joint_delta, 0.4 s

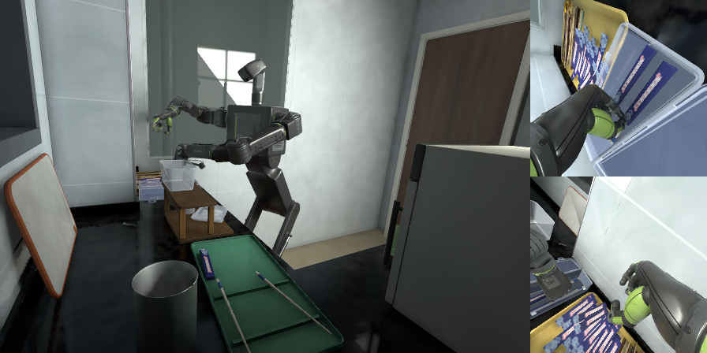R joints 92 117 -74 140 88 -53 29, 328 -374 1082, 23 14 -96, 97 1 24, 19, tips 17 23 107, 17 71 108, 6 44 74, -10 41 66, -22 39 60. L joints 68 -9 -93 76 61 -56 -43, 413 -212 826, 53 3 -85, 46 83 31, 0, tips 16 -39 122, 17 -53 124, 7 -44 72, -10 -40 64, -21 -39 57. Torso joints 421. Base. Camera 1143 842 1214, -80 -55 -23, -58 81 7

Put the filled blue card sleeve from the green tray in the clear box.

R500500500500500500500501t500500500i500500500m500500500r500500500l500500500 L504491501486519483489502t499504502i498494502m499501502r500500501l500500501 B500500500
